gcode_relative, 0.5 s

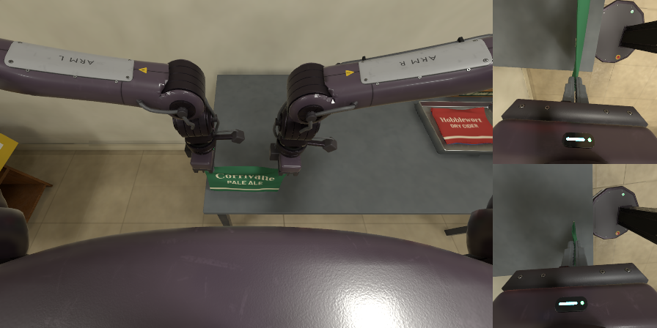R 376 -104 211, 0 0 -100, -100 3 0, 2. L 384 105 211, 0 0 -100, -100 3 0, 2. Base. Head 0 62. Camera 120 0 729, 47 0 -88, 0 -100 0

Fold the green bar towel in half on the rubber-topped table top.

T1 G91 G1 X28.0 Y-1.6 Z-31.2 A0.0 B0.0 C0.0 S0.3
T2 G91 G1 X28.4 Y-2.6 Z-31.0 A0.0 B0.0 C0.0 S0.5
